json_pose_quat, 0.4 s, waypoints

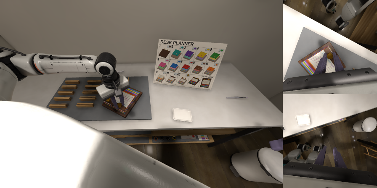R 350 -320 1031, 0 0 -100, 0 -100 0, 30. L 351 257 887, 0 1 -100, -88 48 0, 25. Base. Head 24 52. Camera 139 31 1342, 57 25 -78, 41 -91 0
{"right": {"position": [0.350, -0.320, 1.031], "rotation": [0.000, 1.000, 0.000, 0.001], "gripper": 0.030}, "left": {"position": [0.351, 0.257, 0.887], "rotation": [0.002, -0.508, 0.861, 0.002], "gripper": 0.025}, "base": [0.000, 0.000, 0.000], "head": [0.420, 0.900]}

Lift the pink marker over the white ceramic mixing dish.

{"left": {"position": [0.351, 0.256, 0.887], "rotation": [0.001, -0.065, 0.998, 0.005], "gripper": 0.000}}
